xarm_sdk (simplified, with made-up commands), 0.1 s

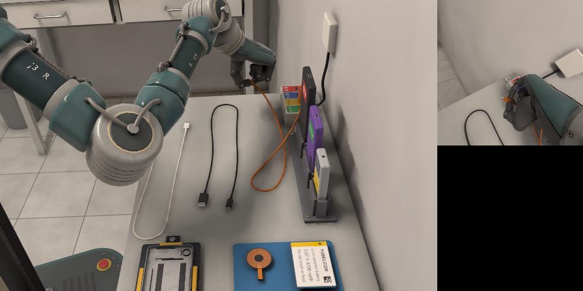R 575 -97 63, 0 0 -100, 99 15 0, 0, tips 18 36 106, 21 55 107, 6 45 63, -10 42 56, -22 41 51. Base. Camera 253 -897 597, 22 75 -63, 94 -33 -6
arm.set_servo_cartesian([575.1, -97.0, 63.3, -180.0, 0.2, 98.4])
arm.set_gripper_position(0)
arm.move_thumb(18.1, 36.4, 105.8)
arm.move_index(20.9, 54.7, 107.4)
arm.move_middle(6.3, 44.7, 63.2)
arm.move_ring(-10.3, 41.9, 56.1)
arm.move_little(-21.8, 41.1, 51.2)
base.move(0.0, 0.0, 0.0)

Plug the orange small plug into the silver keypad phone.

arm.set_servo_cartesian([575.1, -96.9, 83.7, -180.0, 0.2, 98.4])
arm.set_gripper_position(4)
arm.move_thumb(20.1, 49.3, 98.8)
arm.move_index(20.9, 44.3, 100.3)
arm.move_middle(6.3, 44.6, 63.4)
arm.move_ring(-10.2, 43.5, 55.5)
arm.move_little(-21.6, 41.8, 50.5)
base.move(-0.1, -0.1, 0.0)
